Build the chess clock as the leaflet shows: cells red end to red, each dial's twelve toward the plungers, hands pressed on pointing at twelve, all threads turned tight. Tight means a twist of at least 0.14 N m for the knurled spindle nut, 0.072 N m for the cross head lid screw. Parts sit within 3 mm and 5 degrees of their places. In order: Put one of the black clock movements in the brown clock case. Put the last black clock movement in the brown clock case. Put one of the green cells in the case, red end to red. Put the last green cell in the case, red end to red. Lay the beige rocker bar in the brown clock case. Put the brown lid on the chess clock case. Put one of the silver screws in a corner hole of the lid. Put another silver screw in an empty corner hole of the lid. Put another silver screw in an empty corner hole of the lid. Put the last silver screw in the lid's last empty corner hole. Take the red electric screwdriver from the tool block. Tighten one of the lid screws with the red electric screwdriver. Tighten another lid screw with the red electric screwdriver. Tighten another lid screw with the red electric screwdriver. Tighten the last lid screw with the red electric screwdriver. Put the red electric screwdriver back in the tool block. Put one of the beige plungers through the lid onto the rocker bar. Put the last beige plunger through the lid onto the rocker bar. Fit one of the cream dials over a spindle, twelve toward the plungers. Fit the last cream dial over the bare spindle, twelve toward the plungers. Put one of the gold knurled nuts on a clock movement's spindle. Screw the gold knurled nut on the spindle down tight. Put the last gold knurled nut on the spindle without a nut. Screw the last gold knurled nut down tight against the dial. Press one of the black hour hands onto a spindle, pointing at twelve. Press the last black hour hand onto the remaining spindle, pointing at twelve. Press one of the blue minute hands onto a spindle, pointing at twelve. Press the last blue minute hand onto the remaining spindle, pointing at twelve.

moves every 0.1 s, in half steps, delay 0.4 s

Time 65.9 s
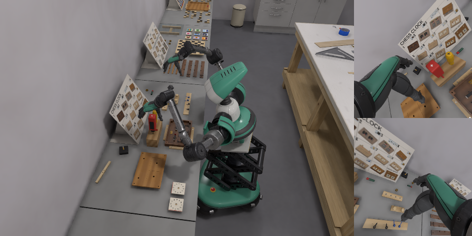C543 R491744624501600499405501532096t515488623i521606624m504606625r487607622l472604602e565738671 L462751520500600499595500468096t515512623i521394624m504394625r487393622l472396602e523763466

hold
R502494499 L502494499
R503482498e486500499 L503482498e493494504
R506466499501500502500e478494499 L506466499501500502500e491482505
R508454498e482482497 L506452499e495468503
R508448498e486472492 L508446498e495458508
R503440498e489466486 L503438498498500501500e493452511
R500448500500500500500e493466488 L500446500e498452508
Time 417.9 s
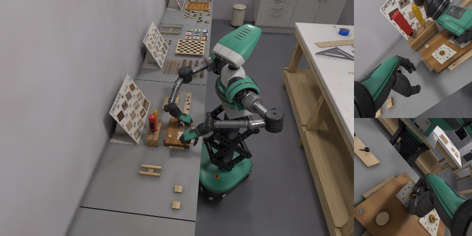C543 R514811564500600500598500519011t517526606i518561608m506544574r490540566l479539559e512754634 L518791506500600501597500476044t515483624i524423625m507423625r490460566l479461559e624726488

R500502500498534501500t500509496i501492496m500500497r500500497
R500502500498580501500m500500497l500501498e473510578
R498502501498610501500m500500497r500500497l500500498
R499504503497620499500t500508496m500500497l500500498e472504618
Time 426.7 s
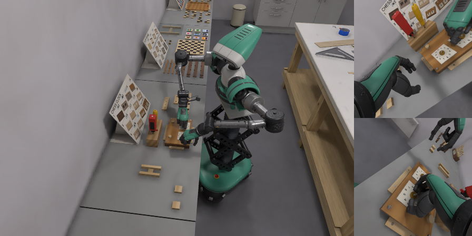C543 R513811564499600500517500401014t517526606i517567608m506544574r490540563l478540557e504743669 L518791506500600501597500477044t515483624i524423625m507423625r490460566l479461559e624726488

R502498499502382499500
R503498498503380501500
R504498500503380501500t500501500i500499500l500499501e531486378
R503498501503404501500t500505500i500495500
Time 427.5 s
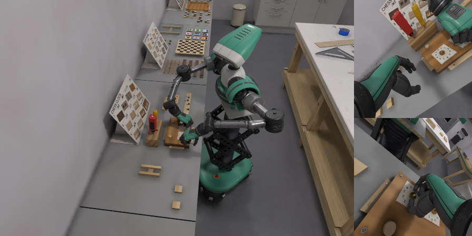C543 R514811563501600499600499508013t517527607i517566608m506544574r490540566l479539560e511755637 L518791506500600500597500476044t515483624i524423625m507423625r490460566l479461559e624726488

Rt501507497i501496497m500500497r500500497l501500497
Rt501508497i501494497l501500497
Rm500500497r500500497l501501497
R500500500500530500500m500500497r500500497l501501497
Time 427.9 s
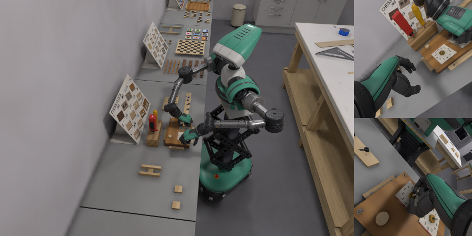C543 R514811564500600500598500519010t517528606i518561607m506544574r490540566l478539560e512754634 L518791506500600501597500476044t515483624i524423625m507423625r490460566l479461559e624726488

R500502500498576501500i501494497m500500497r500500497e472510573
R500504500498608501500m500500497r500500497l500500498
R499504503498618501500m500500497r500501497l500500498e472506618
R499504503497620499500
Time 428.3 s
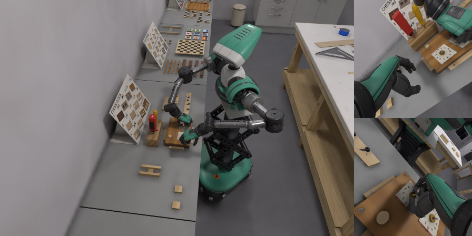C543 R513811563500600500600500505007t518530607i518561607m506544569r490540561l479540555e511755635 L518791506500600501597500476044t515483624i524423625m507423625r490460566l479461559e624726488

R499504503497618499500m500500497r500501498l500501498
R501502502497610499500e492470582
R501502502497596499500
R504502502497586499500m500501499r500501499l500501499
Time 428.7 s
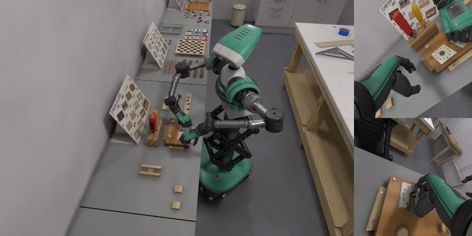C543 R513811563499600500578501438007t518530606i518562607m506544566r490541558l479540553e506756657 L518791506500600501597500477044t515483624i524423625m507423625r490460566l479461559e624726488

R504502502498584501500e502500527
R504502502498588501500e505528516
R504502502498594501500r499501499
R506502501498604501500
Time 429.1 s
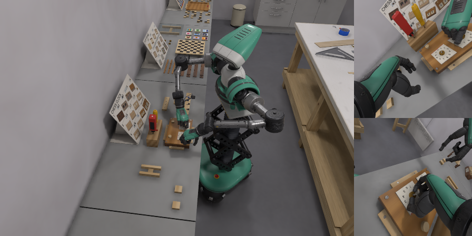C543 R513811564500600500512500401007t517531606i518562607m506544563r490542557l478542551e505749670 L518791506500600501597500476044t515483624i524423625m507423625r490460566l479461559e624726488

R506502501498614501500
R507500500498620501500e508534420
R506500499498622501500
R506500499499620503500e523534392
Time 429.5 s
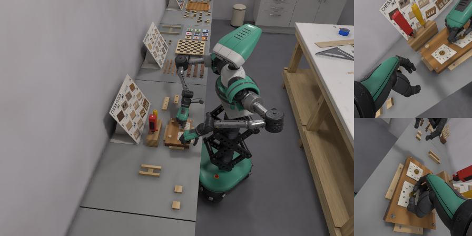C543 R512811564500600501455501411008t517531606i518562607m506545563r490543556l478542551e505755669 L518791506500600501597500476044t515483624i524423625m507423625r490460566l479461559e624726488

R507500500499620503500e529522391
R506500499501620502500e531498390
R506500499501614502500t500503499i501494498e524454398
R506498499501582502500t500501499i501498499e514442428
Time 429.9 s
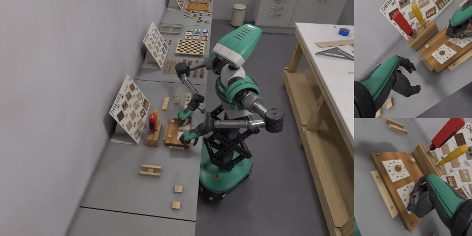C543 R513812565501600499401501486007t517531606i518563607m506545563r490543556l478542551e508762652 L518791506500600500597500476044t515483624i524423625m507423625r490460566l479461559e624726488

Rt500499500i500500501e506456464
R502500499500470500500t500498500i500501500
R500500500500414500500t500497501i500501500e473494559
R498500501501386502500t500497500i500502499
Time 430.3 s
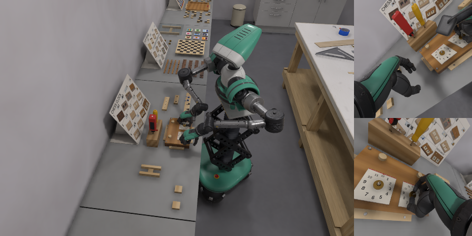C543 R513812564500600500414500551007t518532605i518564607m506545563r490543556l478542551e512756634 L518791506500600500597500476044t515483624i524423625m507423625r490460566l479461559e624726488

R498500501501380502500t499497500i499502499e469488599
R498498501502380499500i499502499
R498500501502380499500t500499500i500501500m500499503r500499502l500499501
R497498499500380500500i500500501m500500506r501497503l501497503e489468596
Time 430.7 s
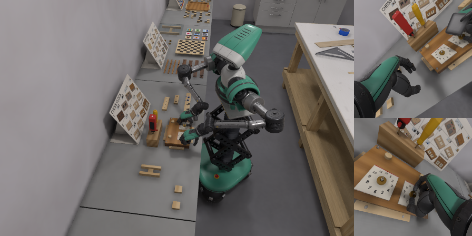C543 R513812564500600500400500505011t518529606i518566608m506545563r490543556l478542551e508753642 L518791506500600501597500477044t515483624i524423625m507423625r490460566l479461559e624726488

R497498499500382500500m500500506r500498506l500499504
R497498499499396498500m500500506r500499504l500499503
R497498499499412498500t500499501m500499505l500501504e500470531
R497498499499420498500r500500502
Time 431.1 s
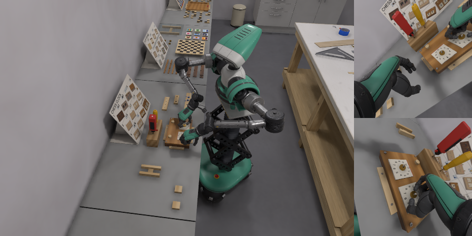C543 R513812564500600501431501427014t517527606i518568607m506544566r490541558l478540552e504748662 L518791506500600501597500477044t515483624i524423625m507423625r490460566l479461559e624726488

R496498498499424498500m500500502r500500502
R496498498499426498500r500500502l500500501
R498498497499426498500r500500502e503560486
R501502497501414497500r500500502e508590471
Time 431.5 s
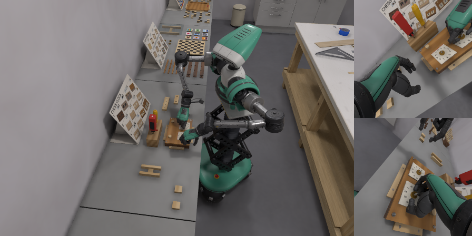C543 R513812564499600501492501400014t517526606i517567608m506543573r490540562l478540557e504742669 L518791506500600500597500477044t515483624i524423625m507423625r490460566l479461559e624726488

R502504499502398499500r500500502l501499501
R502502499502386499500
R502498499502382499500
R503498498503380501500l500499501
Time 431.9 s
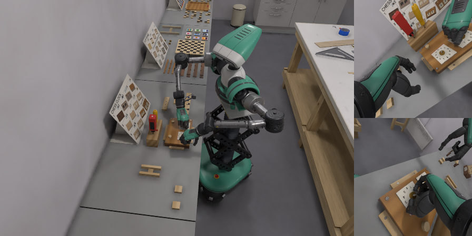C543 R513812564499600500546501411014t517526607i517567608m506544574r490540565l478540558e505752666 L518791506500600500597500476044t515483624i524423625m507423625r490460566l479461559e624726488

R503498498503380501500t500501500i500499500e531484378
R503496501503408501500t500505500i500495500
R501498502504446502500
R498498501502478503500t500500499i501495500
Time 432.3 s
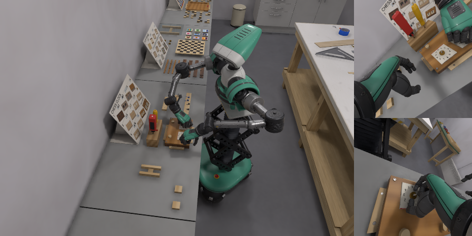C543 R514812563500600499599500484014t517526607i517567608m506544574r490540566l479539559e508757647 L518791506500600500597500477044t515483624i524423625m507423625r490460566l479461559e624726488

Rt500500499i500499500
Rt500503498i500498498m500500499r500500499l501501499
Rt501506498i501496497m500500497r500500497l501500497
R500500500t500508497i501494497l501500497
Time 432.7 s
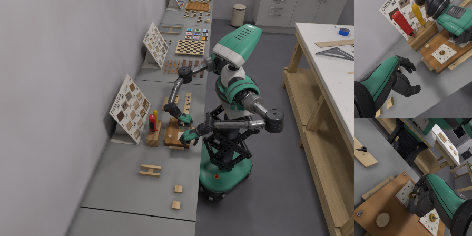C543 R514811563501600499598499518010t518528607i518562608m506544574r490540566l478539560e512755634 L518791506500600501597500476044t515483624i524423625m507423625r490460566l479461559e624726488

Rt500504498i500498499m500500497r500500497
R501502502500532500500i500497499m500500497r500500497l500500497
R500504500500580500500t500504498i501496499m500500497r500500497e473510575
R499504503498610501500t500504497i501495498m500500497r500500497l500501498
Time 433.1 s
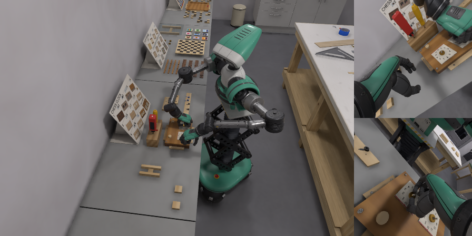C543 R514811563500600499598500519008t518529606i518561607m506544571r490540564l479539557e512755634 L518791506500600501597500477044t515483624i524423625m507423625r490460566l479461559e624726488

R499504503498620501500t500505497i501494498m500500497l501501498
R499504503498620501500m500500497r500501498e483500614
R501504502497618499500t501505497i501493497m500500497r500501498l500501498
R501504502497608499500
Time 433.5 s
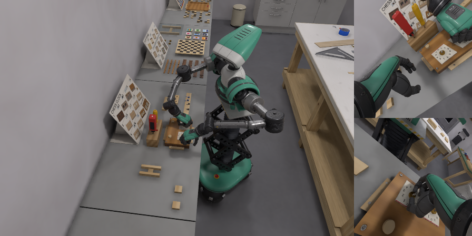C543 R513811563499600500596500474007t517530606i518561607m507544568r490540560l479539554e508756646 L518791506500600501597500477044t515483624i524423625m507423625r490460566l479461559e624726488

R502502503497596499500e495464557
R504502502497588499500m500501499r500501499l500501499e497470537
R504502502497586499500
R506502501498586501500
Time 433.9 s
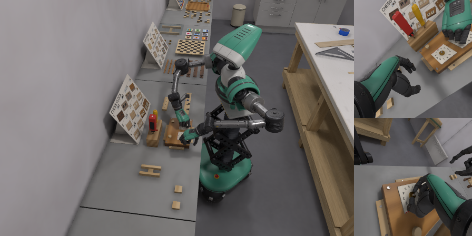C543 R513811564500600501539501408007t517530606i518562607m507544564r490540558l479541552e505754666 L518791506500600501597500476044t515483624i524423625m507423625r490460566l479461559e624726488

R506502501498588501500t501505497i501493497r499501499
R507502500498600501500
R507502500498612501500
R507502500498620501500e508538420
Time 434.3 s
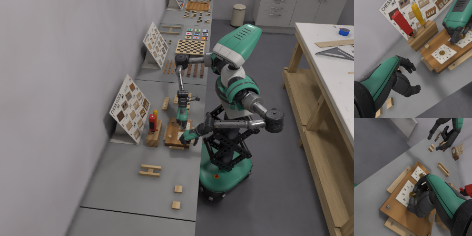C543 R512811564500600501487501401008t517531606i518562607m507545563r490541557l478542551e505750671 L518791506500600501597500476044t515483624i524423625m507423625r490460566l479461559e624726488

R506502499498622501500
R506502499499622503500e523536392
R507502500499620503500e529520391
R506502501499620503500e531500394
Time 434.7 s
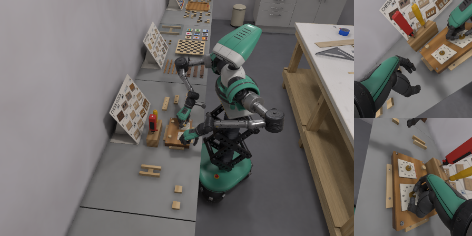C543 R513811564501600500416501446007t516531606i518563607m507545563r490542556l478542551e506757662 L518791506500600500597500476044t515483624i524423625m507423625r490460566l479461559e624726488

R507502503501614502500t502503499i501493497r500501499e528468403
R506500501501576502500t501501500i501498499r500501500e516462434
R504498500501536502500t500499501i500501500r500499500
R503500501500514500500t500498501r500499500e503490489
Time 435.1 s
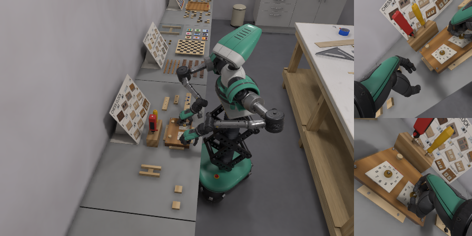C543 R513812564500600499404501528007t516532605i518564608m507545563r490542556l478542551e511761641 L518791506500600500597500477044t515483624i524423625m507423625r490460566l479461559e624726488

R503500501500508500500t499497500i499502500
R500500500499506503500t499496500i499502500
R500500500500498500500i500502500e499490498
R499500498500456500500e483484527
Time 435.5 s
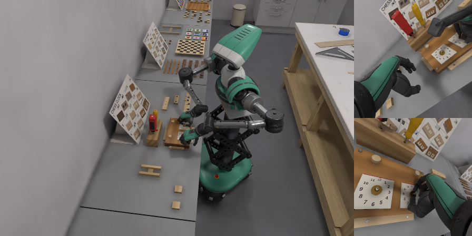C543 R514812564500600500414500552009t516531606i518565608m507545563r490542556l478542551e513756633 L518791506500600501597500476044t515483624i524423625m507423625r490460566l479461559e624726488

R497500499502410499500e471494564
R497500502502386499500
R497498502500382500500m500500501r500500501l500500501e467484600
R498498501500380500500t501499500m500499505r500499502l500498504
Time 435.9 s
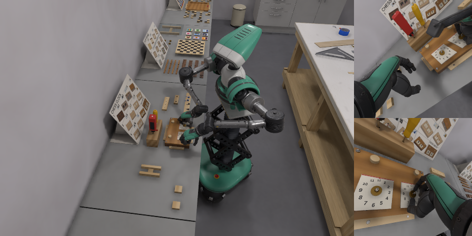C543 R514812564500600500410500543013t515528606i517567608m507545563r490542556l478542551e512754634 L518791506500600501597500477044t515483624i524423625m507423625r490460566l479461559e624726488

R500498500500380500500m500498507r500499506l500499503
R499498498500380500500m500499507r500499504l501498505e490470598
R498500501499384498500t501499501m500500506r500500503l500500503
R498498501499396498500r500500502l500500503
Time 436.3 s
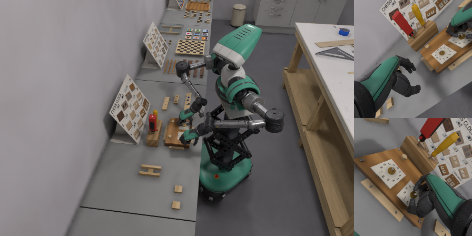C543 R513812564500600501407500463014t515527606i518567608m507544565r490541557l478541552e505751653 L518791506500600501597500477044t515483624i524423625m507423625r490460566l479461559e624726488

R497498499499410498500r500500502
R496498498499420498500m500500501r500500502
R496498498499424498500r500500502l501500501
R498498497499426498500r500500502
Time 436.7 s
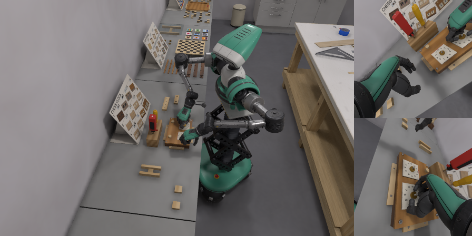C543 R513812564499600501471501404014t517526607i518567608m506543573r490540563l478540558e504745668 L518791506500600500597500477044t515483624i524423625m507423625r490460566l479461559e624726488

R500498496499424498500e502552485
R501502497502414499500r500500501l500499501e509586469
R503502501503398498500
R503500501502386499500
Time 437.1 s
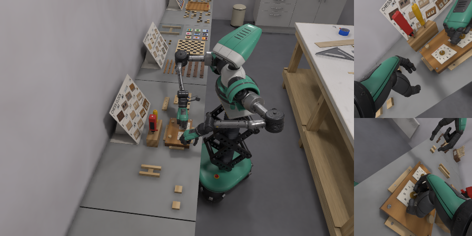C543 R513812564499600500518501402014t517526607i518567608m506543574r490540565l479540559e504744669 L518791506500600501597500476044t515483624i524423625m507423625r490460566l479461559e624726488

R503498498502382499500
R503500498502380499500
R503498498503380501500t501501500i500499500e529484379
R502498499503408501500t501505500i500495500
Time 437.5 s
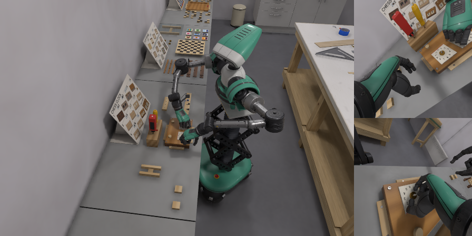C543 R513812564500600500577500436014t517526607i518567608m506543574r490540566l478539560e506757658 L518791506500600500597500477044t515483624i524423625m507423625r490460566l479461559e624726488

R500496500504448502500t500501499
R499498503504478502500i501495500
Ri501495500
Rt500502499i500499499
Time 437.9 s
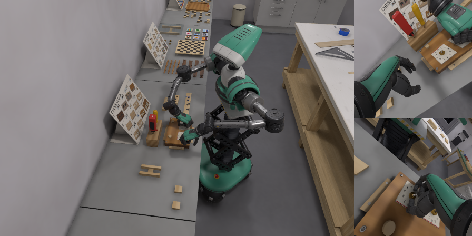C543 R514812563501600499600499509013t518527607i518566608m506543574r490540566l478539560e511756636 L518791506500600501597500477044t515483624i524423625m507423625r490460566l479461559e624726488

Rt500505499i500498498m500500498r500500498l501500498
R499500498500502500500t501508498i501495497m500500497r500500497
R500500500498534501500t501508497m500500497r500500497l501500497
R500502500498580501500t501508497i501492497m500500497r500500497e473510578
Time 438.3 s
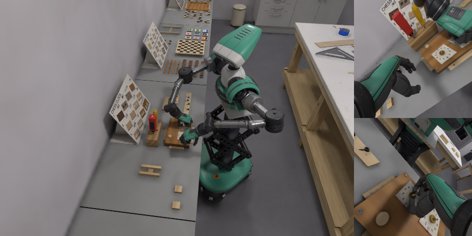C543 R514812564500600500598500519010t517527606i518560608m507543574r490540566l478539560e512755633 L518791506500600500597500477044t515483624i524423625m507423625r490460566l479461559e624726488

R499502503498610501500m500500497r500500497l501500497
R499504503498620501500m500500497r500500497e473508620
R500504504497620499500m500500497r500500497l500500498
R501504506497618499500t505507496m500500497r500501497l500500498e488486606
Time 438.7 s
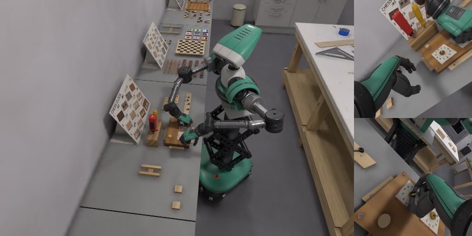C543 R513811563499600500599501484007t515530606i518561607m507543570r490540562l479539556e509756640 L518791506500600501597500476044t515483624i524423625m507423625r490460566l479461559e624726488

R504502507496608500500
R507502507496596500500t508506497m500500497r500501498l500501498
R511500507496588498500
R514500508496586498500e500486523
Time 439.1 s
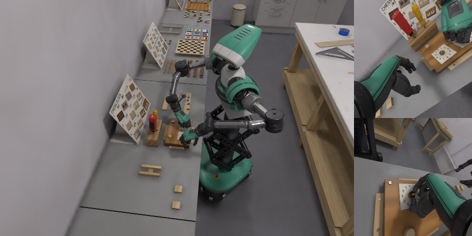C543 R512811563499600501562501422005t512532606i518561607m507543566r490540559l479539554e505755662 L518791506500600501597500477044t515483624i524423625m507423625r490460566l479461559e624726488

R518500506497586499500t507507498i501492497m500502499r499501499l500501499e502504511
R520498506498588501500e502518496
R522498505498598501500e502528473
R523500503498612501500i501492497r500502499l500501500e503534444
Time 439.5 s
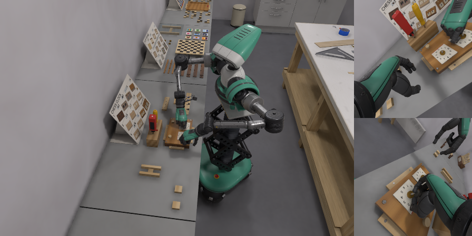C543 R510812563500600500494500400001t511535605i518558607m507544563r490541557l479540552e505750671 L517791506500600501597500476044t515483624i524423625m507423625r490460566l479461559e624726488

R523498500497618502500t508500500i501494498e506536419
R523498495497620502500t508498501i501496498e514536400
R524498493498620501500t508495502i501498499e524538389
R524498490499618503500t507494503i500499500m500499502r500499502l501499501e529524383
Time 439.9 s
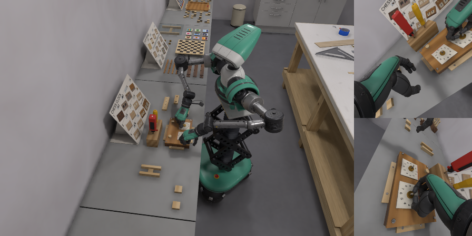C543 R510812565501600501428501430000t510540603i518557607m507545563r490543556l478541551e505755667 L517791506500600500597500476044t515483624i524423625m507423625r490460566l479461559e623726488

R523498488499618503500t507495504i500498500m500499503r500499503l501499502e532502384
R519496486499612503500t505495504i500498500m500499504r500499502e530466392
R516496483499580503500t504492505i500501500m500499504r500500502l500500502e522456421
Rt504487506i499507501m500499505r500500502l500500503e511462456
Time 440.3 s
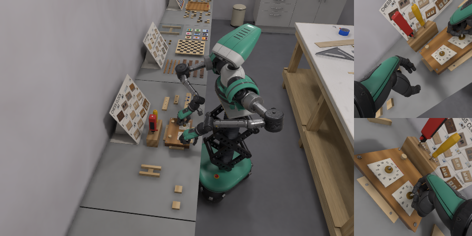C543 R511812566501600500400501508000t511542601i519556607m507545564r490542557l478541552e509761648 L518791507500600500597500476044t515483624i524423625m507423625r490460566l479461559e624726488

R507498484503468501500t503484505i498510500m500500504r500498506l500499503e491476505
R502498485502414499500t506484505i499509499m500500506e477494551
R498498489503386501500t508486504i499505499r500499504l500500502
R497500499503380501500t505496500i500502499r500500502l500500502e468484597
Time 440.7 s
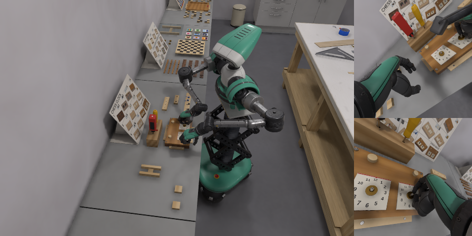C543 R513812566500600499414500551000t510542602i518559608m507543569r490542559l478541554e512755634 L518791507500600500597500476044t515483624i524423625m507423625r490460566l479461559e624726488

R498498504500380500500t502500499r500500502
R499500503500380500500i500500501
R500498500500380500500i500499501l501500501e489466596
R499498498499382498500
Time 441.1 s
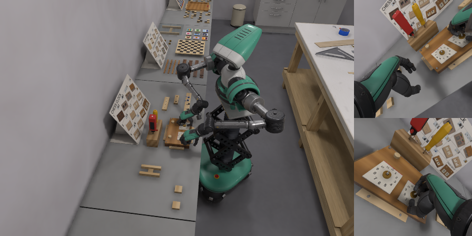C543 R513812564500600501404500473016t517525607i517568607m507543574r490540565l478540558e507752647 L518791506500600501597500477044t515483624i524423625m507423625r490460566l479461559e624726488

R497498499499396498500
R498498501499410498500l500499501
R500498500499418498500
R499498498499422498500
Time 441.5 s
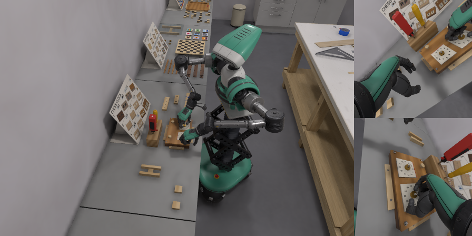C543 R513812564500600501456501410014t517526606i517567608m507543574r490540566l479540559e504746666 L518791506500600501597500477044t515483624i524423625m507423625r490460566l479461559e624726488

R498498497499426498500
R500498496499426498500e503556486
R502500499502414499500e508586471
R501502502502398499500
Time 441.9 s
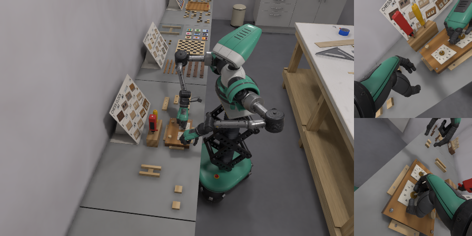C543 R513812564499600501505501400014t517526606i517567608m507543575r490540566l478539559e504742669 L518791506500600501597500477044t515483624i524423625m507423625r490460566l479461559e624726488

R500502500502386499500
R502500499502380499500
R503498498502380499500
R504498500503382501500t500501500i500499500e530482381
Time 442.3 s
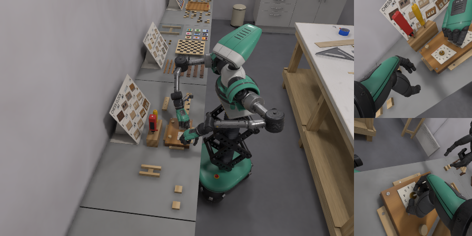C543 R513812564500600500570500428014t517526606i517567608m507543575r490540566l478539560e505755663 L518791506500600500597500476044t515483624i524423625m507423625r490460566l479461559e624726488

R503498501503408501500t500505500i501495500
R500498500504446502500t499500500
R498498501502478503500i501495500
R498498501502492503500t499500500i500499500
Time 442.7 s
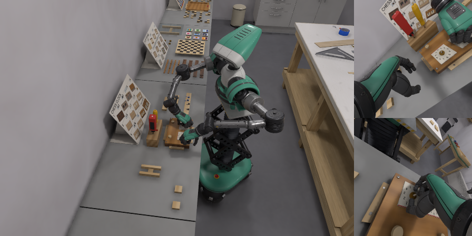C543 R514812563501600499600499494014t517526606i517567608m507543575r490540566l478539560e509757641 L518791506500600500597500477044t515483624i524423625m507423625r490460566l479461559e624726488

R498500501t500503499i500498499m500500499r500500499l500500499
Rt501507498i501495497m500500497r500500497l501500498
Rt501510497i501492496l501501497
R501500502500502500500m500500497r500500497
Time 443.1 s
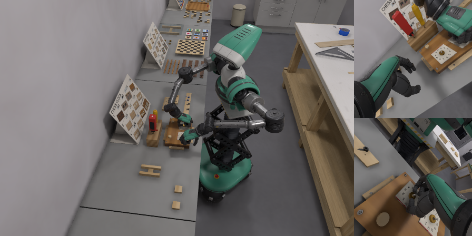C543 R514811563501600500598499519011t517527606i518562608m507543575r490540566l478539560e512755634 L518791506500600501597500476044t515483624i524423625m507423625r490460566l479461559e624726488

R501502502498534501500t501509497i501492497m500500497r500500497l501500498
R500502500498580501500m500500497r500500497l500500498e471512579
R500504500498610501500m500500497r500500497l500500498
R499504503497618499500t503508496m500500497r500500497l500500498e473508617
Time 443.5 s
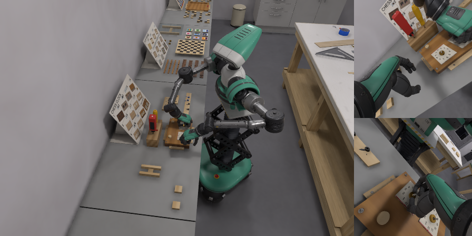C543 R513811563500600500599500517007t517530607i518561607m507543571r490540563l479540556e512755633 L518791506500600501597500477044t515483624i524423625m507423625r490460566l479461559e624726488

R500504504497598499500
R503502505499568498500m500500497r500501498l500501498
R505502504499546498500
R502500499500492500500
